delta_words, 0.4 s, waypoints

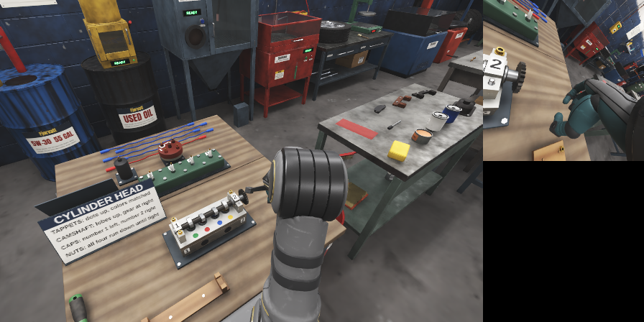R 99 627 540, 0 100 -1, 15 1 99, 12, tips 15 22 90, 15 57 92, 6 37 62. Base. Camera 754, 0 65 76, 100 0 0

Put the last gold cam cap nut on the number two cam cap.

R right 84 down 56 near 17 ccw 32 open 1t500500500i500500500m500500500 B500500500
